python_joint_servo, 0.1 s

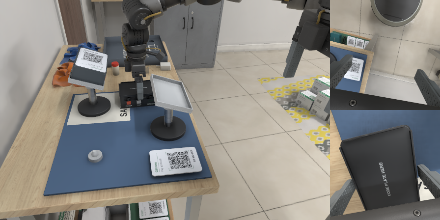R joints 94 43 -122 56 -66 19 105, 590 -526 64, 0 0 -100, -1 100 0, 110. L joints 129 -7 -89 116 -68 32 -141, 313 -54 323, 0 0 -100, 0 100 0, 110. Torso joints 756. Base. Camera 641 269 546, -15 -79 -60, -98 18 2
right.servo_j([1.639, 0.758, -2.136, 0.976, -1.158, 0.324, 1.835])
right.gripper.move(0.110)
left.servo_j([2.247, -0.117, -1.552, 2.021, -1.179, 0.564, -2.453])
left.gripper.move(0.110)
torso.move(0.756)
base.move(0.000, 0.000, 0.000)

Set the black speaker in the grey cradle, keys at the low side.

right.servo_j([1.628, 0.759, -2.132, 0.978, -1.149, 0.317, 1.838])
base.move(0.000, 0.000, 0.001)
